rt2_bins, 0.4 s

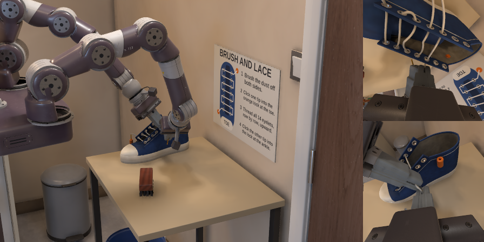R 505 -87 99, 14 73 -67, 96 -28 -10, 2. L 502 -59 124, 49 -37 -79, 87 19 45, 1. Base. Camera -353 -1557 782, 50 80 -35, 85 -53 -1

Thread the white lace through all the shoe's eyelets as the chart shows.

0 128 128 128 128 128 128 255 128 128 128 126 128 128 211 128 128 128
